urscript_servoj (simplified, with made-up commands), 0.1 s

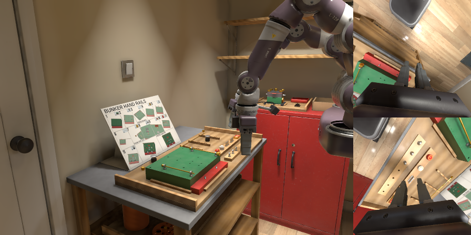R joints -12 29 26 90 1 21 52, 514 -86 151, 23 6 -97, 63 75 20, 28. L joints 17 6 32 115 0 26 8, 342 273 180, 0 0 -100, -42 91 0, 20. Torso joints 768. Base. Camera 94 1059 494, 53 -81 -24, -84 -54 -3
right: servoj([-0.2178, 0.5108, 0.4584, 1.5649, 0.0184, 0.3645, 0.9126])
right: rq_move(178)
left: servoj([0.2881, 0.1134, 0.5568, 2.0150, 0.0048, 0.4600, 0.1420])
left: rq_move(202)
set_torso([0.768])
set_base([0.000, 0.000, 0.0000])

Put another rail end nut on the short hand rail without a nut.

right: servoj([-0.1023, 0.7266, 0.3140, 1.3599, -0.0041, 0.7173, 0.9299])
left: servoj([0.2881, 0.1030, 0.5813, 2.0013, 0.0038, 0.4595, 0.1432])
set_torso([0.770])
